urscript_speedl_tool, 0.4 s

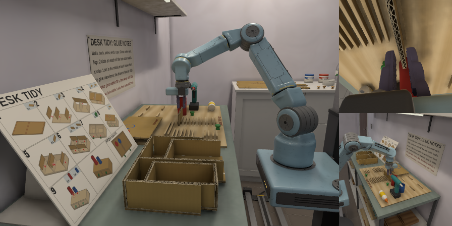R 56 268 1113, 0 100 0, -99 0 16, 15. Base. Camera 1205, -1 26 96, 100 3 0

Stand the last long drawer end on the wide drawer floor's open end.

speedl(in_tool([0.001, 0.011, 0.068, 0.00, 0.00, 0.00]), a=5)
rq_move(202)
set_base([0.000, 0.000, 0.000])
